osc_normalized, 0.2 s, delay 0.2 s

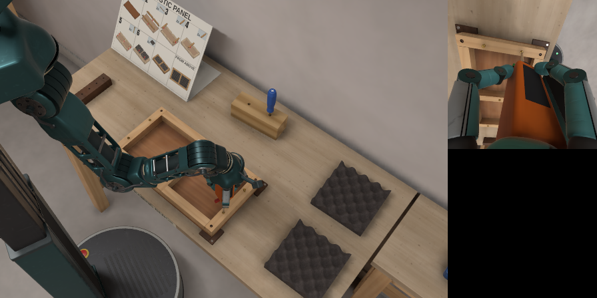R 404 -206 182, -4 -2 -100, -100 -2 4, 39, tips 0 -23 150, 25 15 152, -26 15 151. Base. Camera 101 -745 1351, 26 48 -84, 87 -48 0

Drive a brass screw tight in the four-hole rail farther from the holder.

[-0.002, -0.001, -0.009, 0.000, 0.000, 0.000, 0.67, 0.000, 0.000, 0.000, 0.000, 0.000, 0.000, 0.000, 0.000, 0.000, 0.000, 0.000, 0.000]
